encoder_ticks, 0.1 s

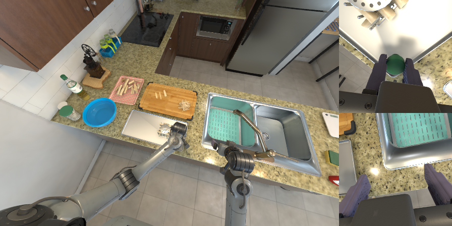R joints -14 4 -5 131 1 -87 5, 428 -231 1161, 50 0 -87, 0 -100 0, 94. L joints 11 -7 -35 79 30 -92 42, 441 18 994, 0 0 -100, 59 -80 0, 30. Torso joints 781. Base. Head 15 63. Camera 221 16 1814, 44 12 -89, 26 -97 0
1892,2098,1994,3536,2063,1059,2106,94,2177,1973,1651,2946,2392,1001,2521,30,781,0,0,2048,2218,2764

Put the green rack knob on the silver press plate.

1892,2099,1993,3535,2063,1060,2107,94,2207,1998,1619,2984,2516,935,2722,20,781,0,0,2048,2218,2764
